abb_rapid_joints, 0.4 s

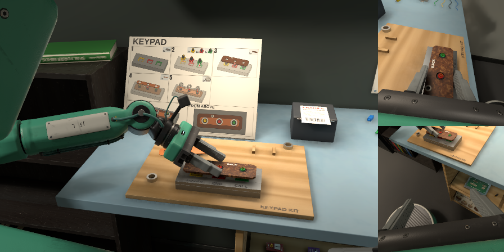R joints 0 61 40 143 -77 89 3, 374 -320 184, 49 54 -68, 72 -69 -4, 110. L joints 78 29 -82 86 -62 42 -46, 662 -52 67, 7 -86 -50, -100 -8 0, 51. Torso joints 530. Camera 0 -205 523, 84 28 -46, 30 -95 -3
T_ROB_R: MoveAbsJ [-0.4,61.2,39.9,143.1,-77.0,88.9,2.5], vmax, fine, tool0;
T_ROB_R: g_MoveTo 110.0;
T_ROB_L: MoveAbsJ [78.0,28.9,-81.8,86.3,-62.3,41.9,-46.3], vmax, fine, tool0;
T_ROB_L: g_MoveTo 50.7;
Set_torso [529.9];

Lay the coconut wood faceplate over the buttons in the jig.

T_ROB_L: MoveAbsJ [77.4,28.9,-81.9,86.1,-62.4,41.7,-46.8], vmax, fine, tool0;
T_ROB_L: g_MoveTo 40.9;
